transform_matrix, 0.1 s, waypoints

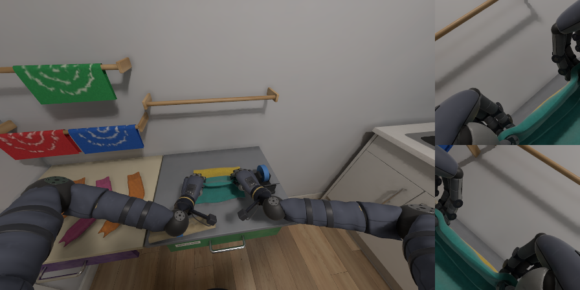R 544 -76 868, 55 29 -79, 70 36 62, 1, tips 17 41 123, 20 59 125, 4 56 125, -12 58 121, -28 54 109. L 523 67 868, 61 -12 -78, -77 15 -62, 0, tips 17 -42 122, 21 -59 125, 3 -55 124, -12 -58 121, -27 -54 109. Base. Head 0 39. Camera 136 0 1407, 78 0 -63, 0 -100 0
right matrix: -0.463 0.698 0.546 0.544 0.886 0.362 0.288 -0.076 0.003 0.618 -0.786 0.868; gripper: 0.001; thumb: 0.017 0.041 0.123; index: 0.020 0.059 0.125; middle: 0.004 0.056 0.125; ring: -0.012 0.058 0.121; little: -0.028 0.054 0.109
left matrix: -0.197 -0.769 0.608 0.523 -0.980 0.153 -0.123 0.067 0.002 -0.620 -0.784 0.868; gripper: 0.000; thumb: 0.017 -0.042 0.122; index: 0.021 -0.059 0.125; middle: 0.003 -0.055 0.124; ring: -0.012 -0.058 0.121; little: -0.027 -0.054 0.109
base: 0.000 0.000 0.000
head: -0.001 0.681

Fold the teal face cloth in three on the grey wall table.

right matrix: -0.447 0.688 0.572 0.535 0.894 0.345 0.285 -0.077 -0.001 0.639 -0.769 0.863; thumb: 0.017 0.057 0.116; index: 0.020 0.048 0.121; middle: 0.004 0.050 0.122; ring: -0.012 0.059 0.121; little: -0.028 0.055 0.109
left matrix: -0.180 -0.761 0.624 0.514 -0.984 0.140 -0.113 0.066 -0.002 -0.634 -0.774 0.863; thumb: 0.018 -0.056 0.116; index: 0.020 -0.047 0.121; middle: 0.004 -0.051 0.122; little: -0.028 -0.055 0.109
head: -0.013 0.677
